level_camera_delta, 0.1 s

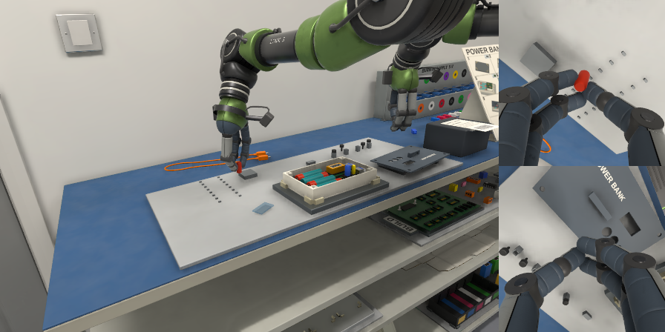R 360 203 749, 0 100 0, -3 0 -100, 0, tips 0 -6 145, 12 4 146, -12 3 146. L -48 238 641, -4 98 19, -38 16 -91, 0, tips 0 9 145, 12 -12 147, -12 -2 144. Base. Camera 308, -3 36 93, 100 7 0

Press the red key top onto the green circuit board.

R500500500t500503499i500498500m500498499 L510487498505492503501t500494498i500510496m500501499 B500500500
